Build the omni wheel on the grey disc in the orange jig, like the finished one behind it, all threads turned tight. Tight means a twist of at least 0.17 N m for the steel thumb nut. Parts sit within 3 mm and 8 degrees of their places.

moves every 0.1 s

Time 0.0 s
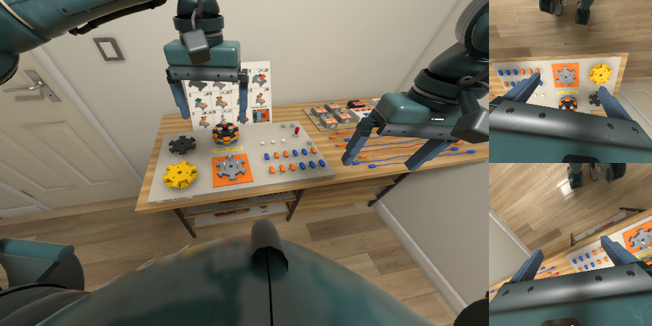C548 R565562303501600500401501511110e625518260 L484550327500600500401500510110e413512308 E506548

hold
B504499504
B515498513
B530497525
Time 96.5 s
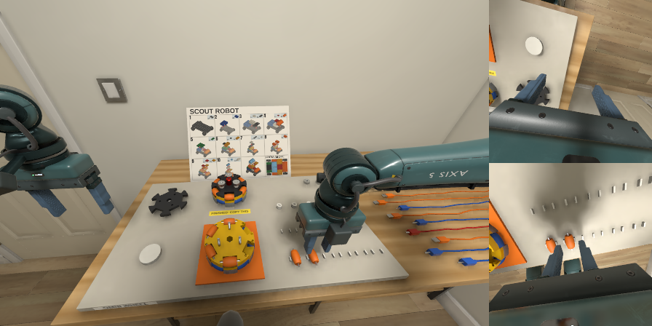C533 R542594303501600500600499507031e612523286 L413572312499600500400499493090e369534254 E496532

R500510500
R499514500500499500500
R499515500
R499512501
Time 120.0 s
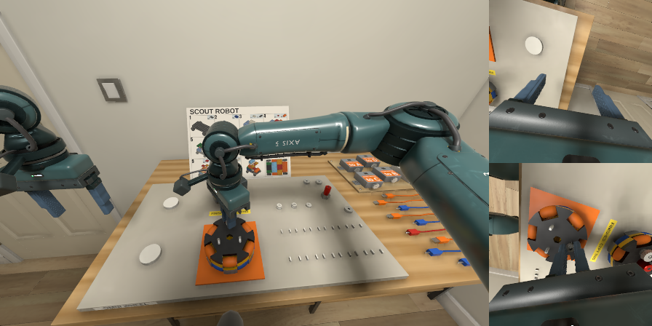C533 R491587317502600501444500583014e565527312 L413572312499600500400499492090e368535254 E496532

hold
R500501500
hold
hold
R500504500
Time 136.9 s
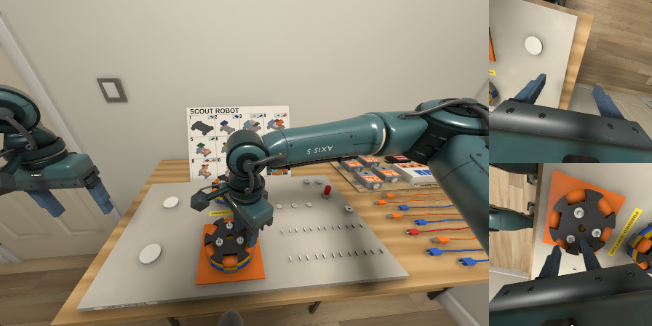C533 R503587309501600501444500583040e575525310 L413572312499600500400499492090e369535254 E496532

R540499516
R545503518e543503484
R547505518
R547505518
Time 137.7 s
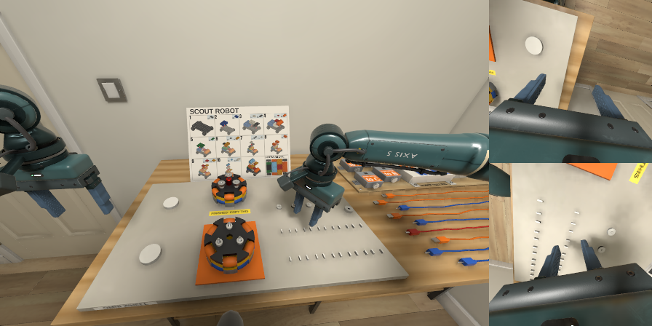C533 R543591324501600500444501583040e608532293 L413572312499600500400499492090e368535254 E496532

R547504518e524505476
R547504518e521504477
R547504518e518506479
R547505518e515506481
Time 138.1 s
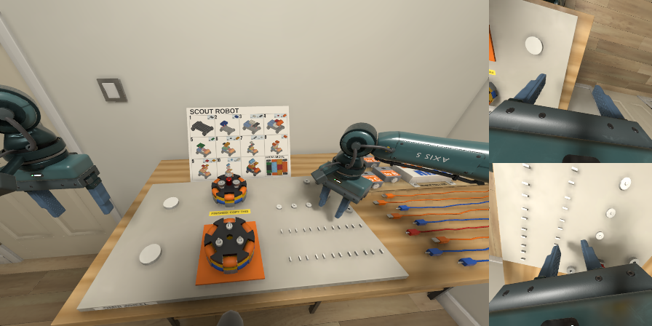C533 R564593331501600499444501583040e618535282 L413572312499600500400499492090e368535254 E496532

R545505517
R541504516
R532503512
R523502509
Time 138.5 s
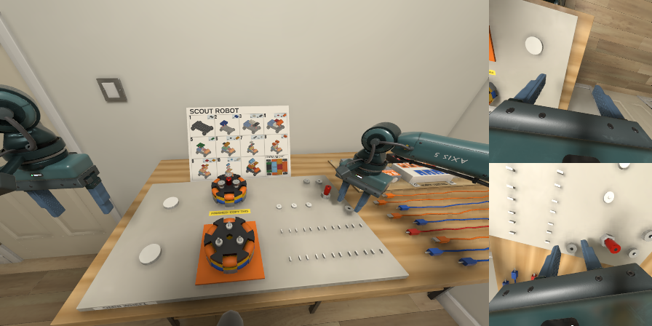C533 R580594337500600499444501583040e622537277 L413572312499600500400499492090e368535254 E496532

R514501505
R507501503
hold
R501500501
R500500500
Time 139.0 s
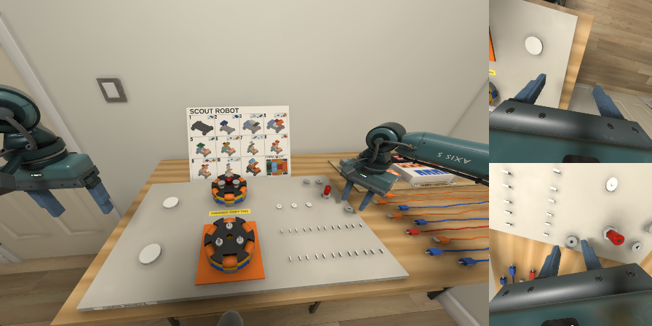C533 R583595338501600499444501583040e623537276 L413572312499600500400499492090e369535254 E496532

hold
hold
hold
R500505500
R499511501
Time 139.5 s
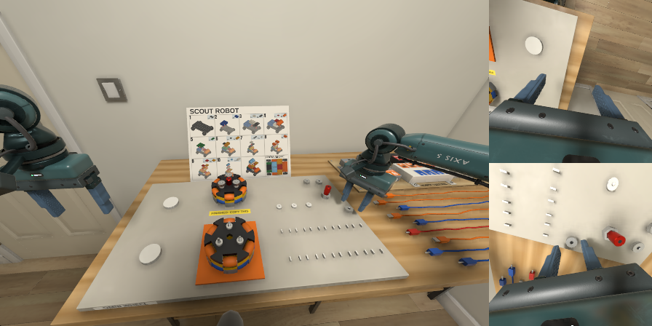C533 R583595338501600499444501583040e623538276 L413572312499600500400499492090e369535254 E496532

R499515501
R499516502
R500513501
R500508500
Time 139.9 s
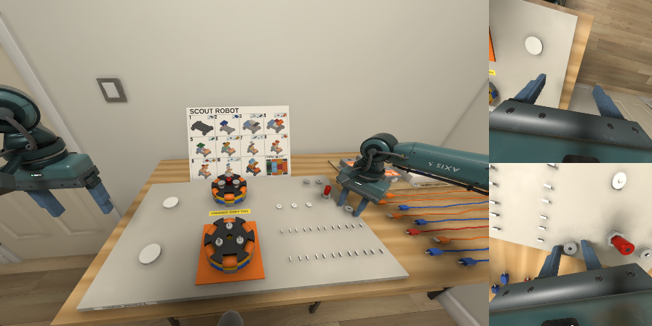C533 R583602339501600499444501583040e622539277 L413572312499600500400499492090e368535254 E496532

R500504500
R500501500500500500473
hold
hold
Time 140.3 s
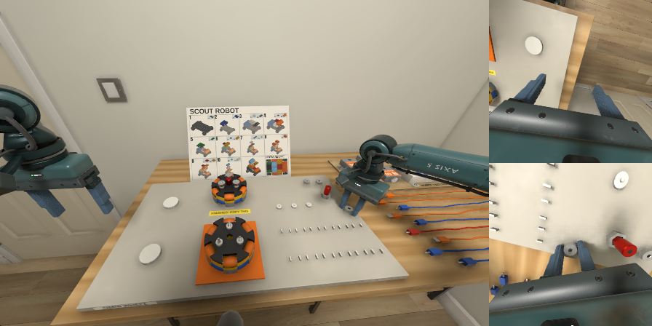C533 R583603339501600499444501583027e622540277 L413572312499600500400499492090e368535254 E496532

hold
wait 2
R500499500
R499494500500499500500
R496489499500497500500
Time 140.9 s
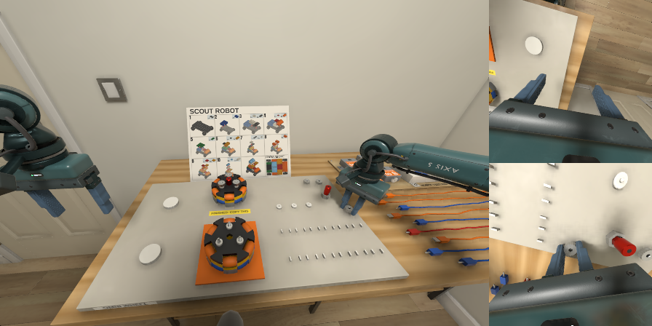C533 R583602339501600499444501583022e622539277 L413572312499600500400499492090e368535254 E496532

R485486496500490500500
R471485494500481500500
R458486491500472500500e489489515
R448489488500466500500
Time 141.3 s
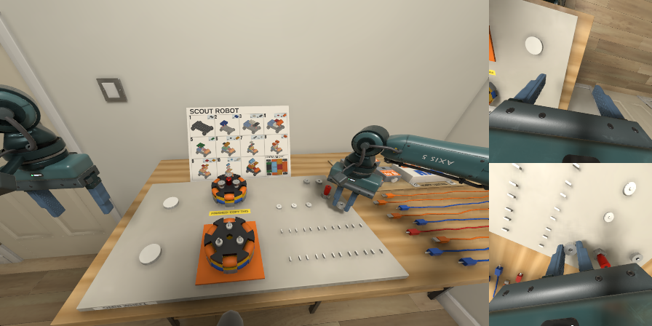C533 R571596336501600500423501564022e620537280 L413572312499600500400499492090e368535254 E496532

R444490486500463500500
R444490486499462500500
R444490487499462500500
R443490487500463500500
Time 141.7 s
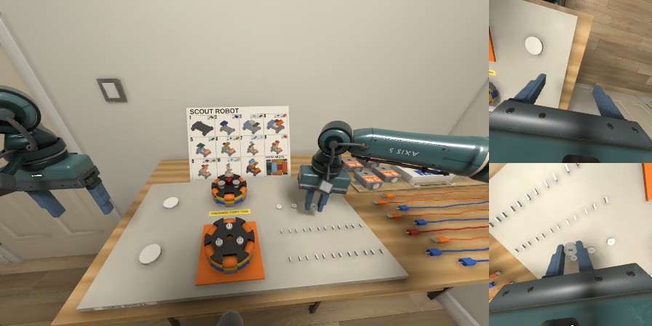C533 R550592332502600500402502520022e609534292 L413572312499600500400499492090e368535254 E496532

R443490487500463501500e465490527
R444490487499463501500e462489525
R444490487500463500500
R444490486500463500500
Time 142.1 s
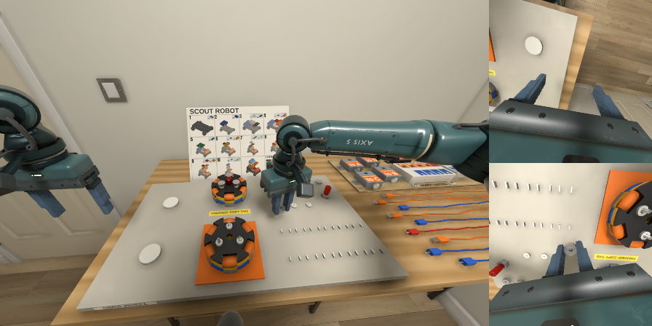C533 R522587326502600500410502457022e592529304 L413572312499600500400499492090e368535254 E496532

R445490486500462501500
R445490487500463501500
R450491488500467501500
R457493490500471500500e460494507
